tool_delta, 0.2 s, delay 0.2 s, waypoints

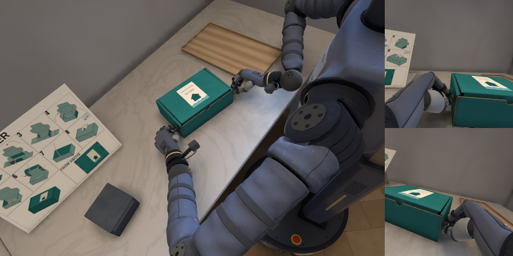R 67 759 642, -62 79 -1, -54 -42 73, 0, tips 14 41 124, 21 50 125, 4 50 124, -12 51 122, -27 53 109. L -162 753 480, 19 58 79, 78 40 -48, 0, tips 10 -45 122, 17 -49 125, 7 -44 71, -10 -40 63, -21 -39 57. Base. Camera 811, -11 84 53, 99 13 0

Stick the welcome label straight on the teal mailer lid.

R501499501500500500500t501503498i501498499m500499501l500500500 L501501501500500500501t510466479i508537474m500500498r500500498l500499498 B500500500
